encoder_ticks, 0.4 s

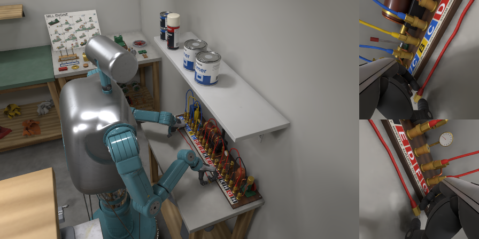R joints 12 14 -29 107 158 80 -160, 459 -222 5, 3 -42 -91, 100 4 1, 10, tips 18 29 107, 17 65 108, 6 44 74. L joints 19 19 -41 105 160 89 -145, 455 211 4, -2 42 -91, -100 -6 -1, 10, tips 18 -30 107, 17 -65 107, 6 -43 74. Torso joints 319. Base. Camera -28 -914 1131, 31 70 -65, 92 -38 3
2184,2211,1715,3267,3847,2962,232,10,18,29,107,17,65,108,6,44,74,2265,2262,1586,3239,3872,3059,399,10,18,-30,107,17,-65,107,6,-43,74,319,0,0,2048

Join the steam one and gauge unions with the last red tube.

2204,2183,1681,3224,3802,3011,319,10,18,29,107,18,65,108,6,44,74,2267,2233,1589,3204,3843,3087,436,9,18,-30,107,17,-64,107,6,-43,74,319,0,0,2048
